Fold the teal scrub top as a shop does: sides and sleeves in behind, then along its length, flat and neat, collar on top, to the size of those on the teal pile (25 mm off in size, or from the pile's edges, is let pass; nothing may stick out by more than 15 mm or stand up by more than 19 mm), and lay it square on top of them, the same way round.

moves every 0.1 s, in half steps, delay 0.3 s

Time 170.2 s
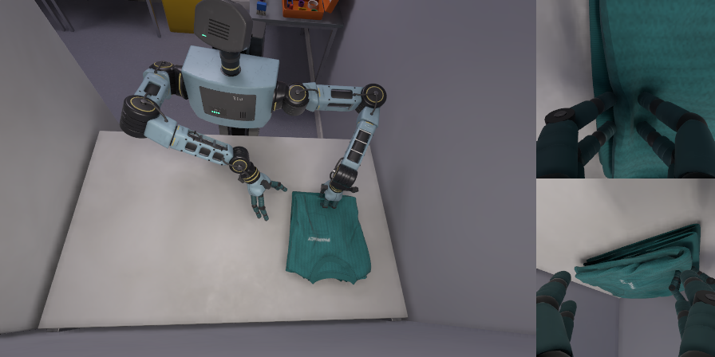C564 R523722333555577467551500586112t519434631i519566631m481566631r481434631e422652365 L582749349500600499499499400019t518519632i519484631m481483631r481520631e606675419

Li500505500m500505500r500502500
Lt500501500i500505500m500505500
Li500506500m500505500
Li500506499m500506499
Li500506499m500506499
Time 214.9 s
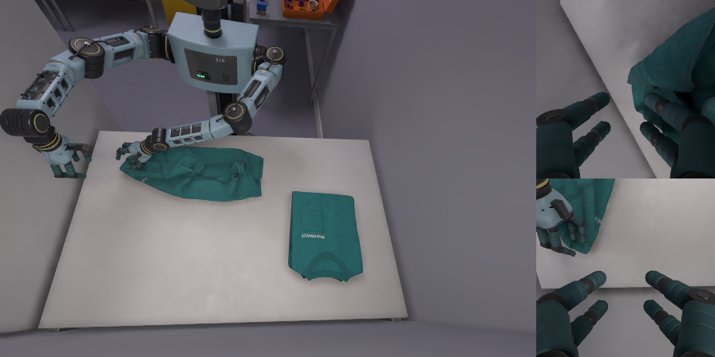C564 R367692342500600500504500400040t519472631i519529631m481528631r481472631e371653418 L372747380422562490560570462042t519530631i519472631m481471631r481530631e488692402

L504498505i500501500m500501500r500499500
Li500500501
Li500499500
hold
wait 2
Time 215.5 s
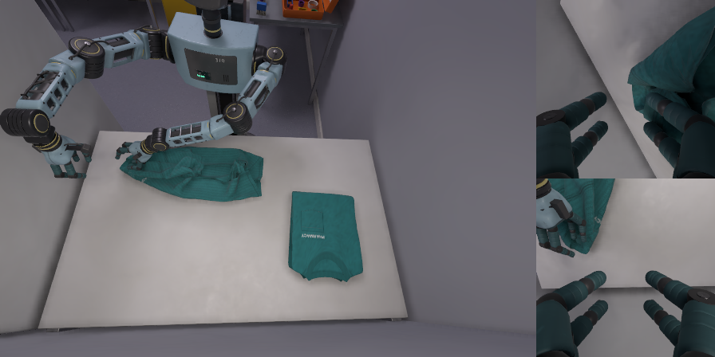C564 R367692342500600500504500400040t519472631i519529631m481528631r481472631e371653418 L373747381422562490560570462041t519529631i519471631m481472631r481529631e488692402

L505482502499500498500
L508466503499500494500
L510450502499502492500
L512444503500502489500
L517442503497502488500
L520440504499504487500
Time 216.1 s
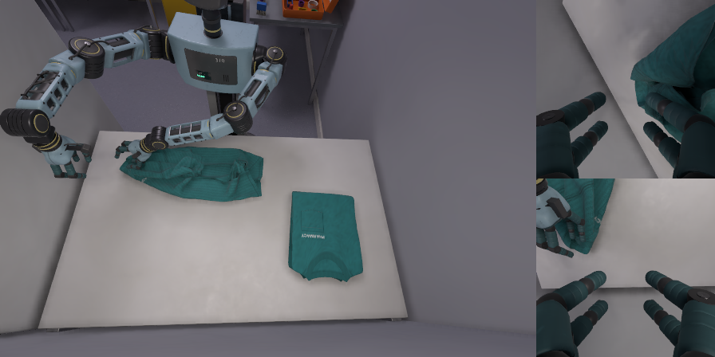C564 R367692342500600500504500400040t519472631i519529631m481528631r481472631e371653418 L373743380423564490562568461041t519529631i519471631m481472631r481529631e488689401

L524442505496506486500
L528442503495508485500
L535440504494512483500
L544440505494514481500
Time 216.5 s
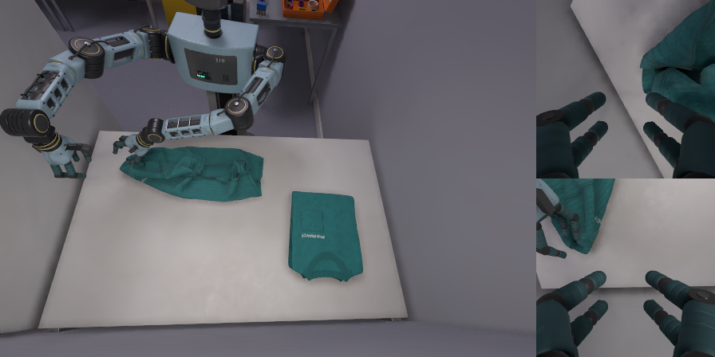C564 R367692342500600500504500400040t519472631i519529631m481528631r481472631e371653418 L376734381428569491566564459041t519529631i519471631m481472631r481529631e490682399

L553438505491516480500
L563440503490516478500
L571440503490518478500
L579442504490518478500
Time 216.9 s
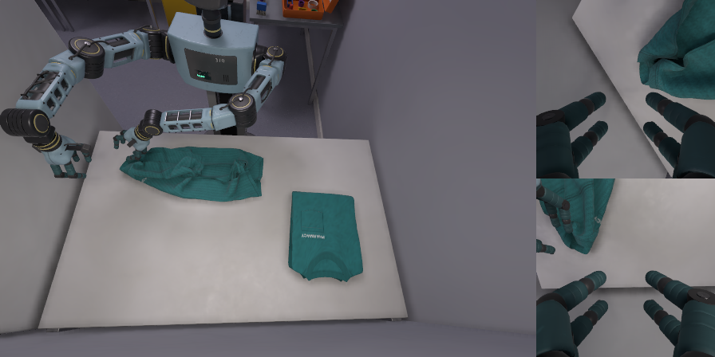C564 R367692342500600500504500400040t519472631i519529631m481528631r481472631e371653418 L382725381435575493569555452041t519529631i519471631m481472631r481529631e494675398

L586444505491518475500
L590448506491520475500
L593454507490520474500
R504498505 L595462506490520474500
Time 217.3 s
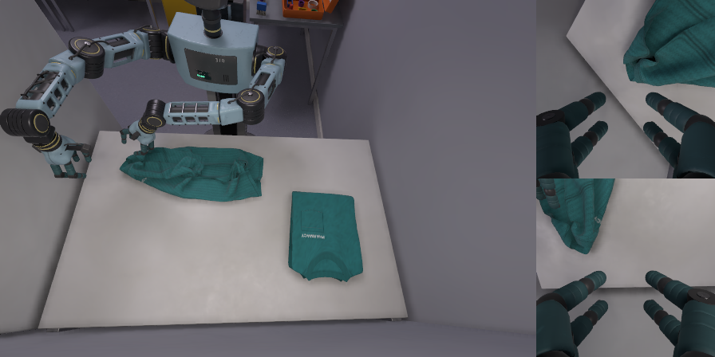C564 R367692342500600500504500400040t519472631i519529631m481528631r481472631e371653418 L394716381444582494570544443041t519529631i519471631m481472631r481529631e501667396

R511500510 L594470504491522475500
R518504516e488488512 L594478504493524475500
R528506523499500498500 L594484504496524476500
R532508527 L593488502498526475500
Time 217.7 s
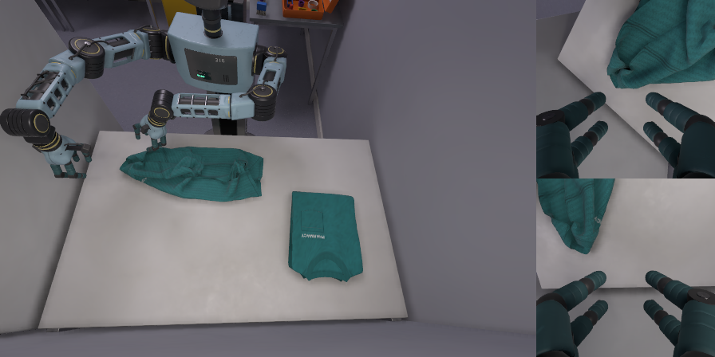C564 R368692342500600500504500400040t519472631i519529631m481528631r481472631e370653418 L409709382455589495568531433041t519529631i519471631m481472631r481529631e510661396

R538508531500500496500 L593490502500526476500
R541510532 L593490502500528476500
R544512535500500496500 L596490503500528476500
R547512536500500496500 L596490503500528476500
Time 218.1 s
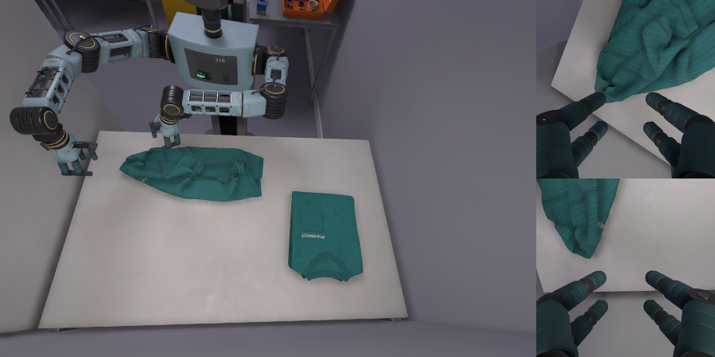C564 R372694346501600500504499400040t519472631i519529631m481528631r481472631e366650422 L424707382466594498561521424041t519529631i519471631m481472631r481529631e518659396

R548512540502500495500 L596492503500526476500
R551512541501500493500 L596492503501526478500
R551512541 L596494503501526478500
R554514542500500496500 L595494501499526478500
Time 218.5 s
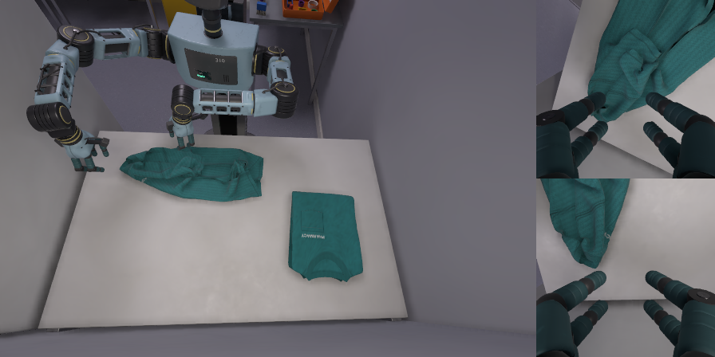C564 R379696351503600500504500400040t519472631i519529631m481528631r481472631e361649426 L439705383479598502551513415041t519529631i519471631m481472631r481529631e526658397

R554514542500500496500e488494516 L593494502499526478500
R554514542501500493500e489494516 L593496502499524478500
R554514542 L591496503501524478500
R554516542502500495500 L589496502501522478500
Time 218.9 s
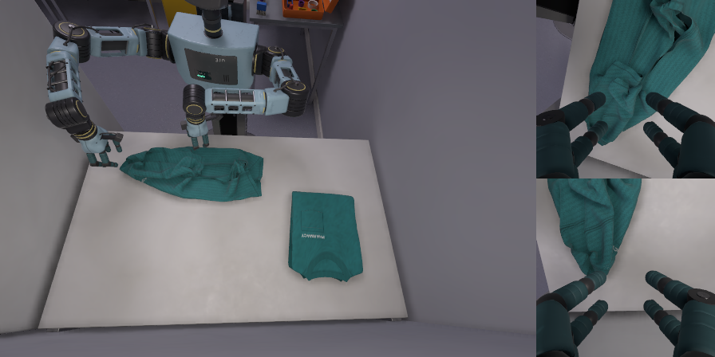C564 R388698358506600500504499400040t519472631i519529631m481528631r481472631e358649430 L455704383490599504539508408041t519529631i519471631m481472631r481529631e534657398

R554514542500500496500 L587498503499522478500
R551514541500500496500 L584498502500522480500
R550514539499500494500 L582498503500522480500
R548514540 L580498502501520482500
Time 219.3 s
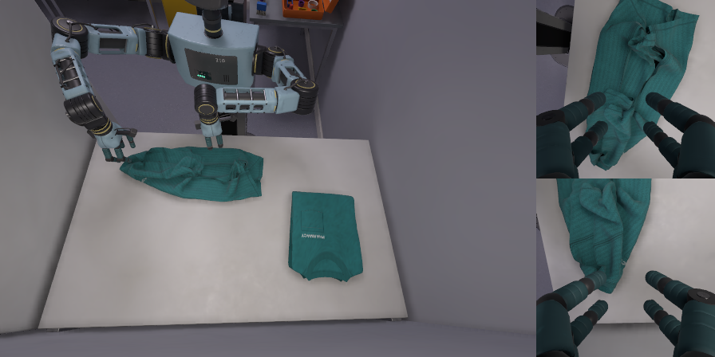C564 R396701364508600500503500400040t519472631i519529631m481528631r481472631e356648432 L469704383503600505528504404041t519529631i519471631m481472631r481529631e541657401

R545512537502500495500 L575500501501518482500
R544512535502500495500 L573500502499518483500e535496519
R541510532 L569500502500518485500e532486523
R537510529500498496500 L563498503500516485500e531480526
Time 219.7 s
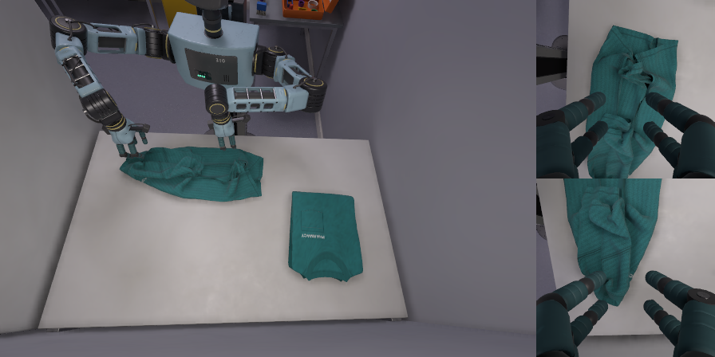C564 R404703370511599500503499400040t519472631i519529631m481528631r481472631e355648434 L482703383513599504517501401041t519529631i519471631m481472631r481529631e548657404

R532508527 L558498503501514487500e528484525
R528508523 L552498503500512489500e523484522
R519504518501500497500 L536500502
R511502510 L519500503500504496500
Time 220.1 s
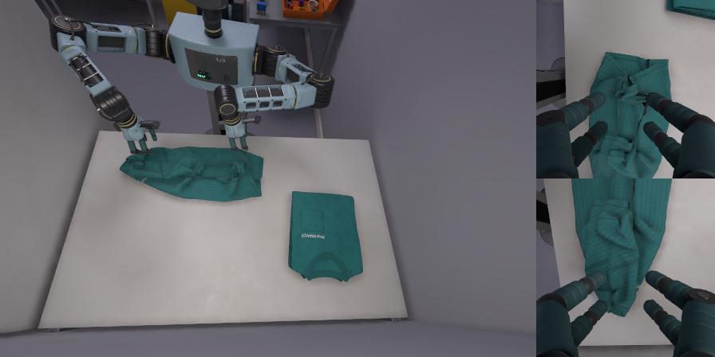C564 R410705375513599500504500400040t519472631i519529631m481528631r481472631e354648434 L493703384521598502508500400041t519529631i519471631m481472631r481529631e554655408

hold
hold
L501498502
hold
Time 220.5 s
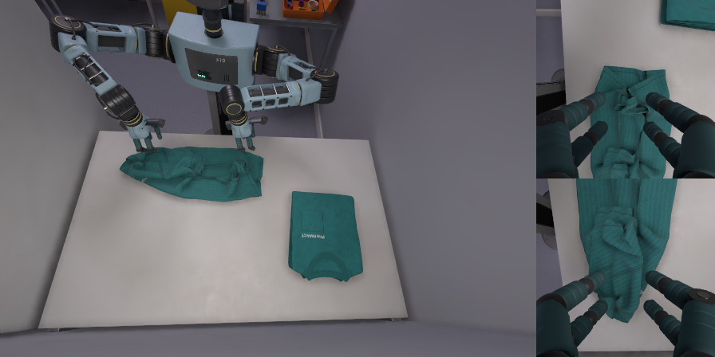C564 R413706377514599501504500400040t519472631i519529631m481528631r481472631e354648434 L498703384524597501504500400041t519529631i519471631m481472631r481529631e556654410

R495498504 L496498502 B500501501
R486498504498502501500 L488500499500502500500 B499503504
R474498505498504501500 L475500494500504500500 B498505508
R462498508500506500500 L464500492498506501500 B497507512
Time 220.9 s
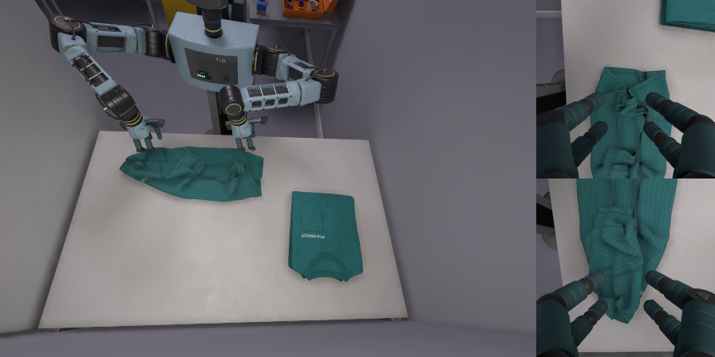C564 R413706377514599501504500400040t519472631i519529631m481528631r481472631e354648434 L498703384524597501504500400041t519529631i519471631m481472631r481529631e556653410

R450498511500508500500e474508529 L451498489498508501500 B497510516
R438500513500510500500e470510535 L439498486498510501500 B496511519
R431500513500510500500 L434500484500512500500 B496512520
R428500515501510502500 L429500484500512500500 B495512520
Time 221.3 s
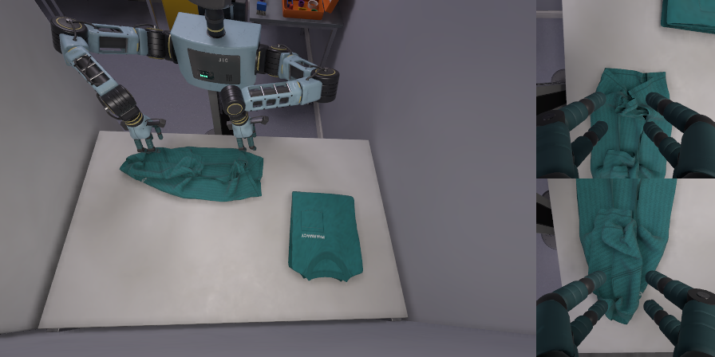C564 R414706376515599500505500400040t519472631i519529631m481528631r481472631e356649434 L499703384524597501505500400041t519529631i519471631m481472631r481529631e557653411

R428500515501510502500 L429500484500510500500 B495512519
R434498514501510502500 L434500484498510501500 B496511517
R442498513500510500500 L443500486498508501500 B497509515
R453500508 L453500488499508503500 B498507512
